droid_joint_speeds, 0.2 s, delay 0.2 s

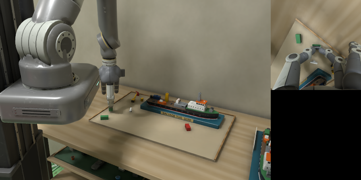R joints -67 37 10 127 -27 21 -9, 154 403 59, 0 0 -100, -17 99 0, 9, tips 0 -12 176, 30 111 168, 0 20 178, -30 114 165. Torso joints 867. Base. Camera 332 -660 567, -6 92 -39, 100 7 1

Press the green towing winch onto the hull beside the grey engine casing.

[0.54, -0.24, 0.13, -0.25, 0.15, 0.57, -0.44, 1.00, 0.000, 0.000, 0.000, 0.000, 0.008, -0.004, 0.000, 0.000, 0.000, 0.000, -0.021, 0.016, 0.000, 0.000, 0.000, 0.00]
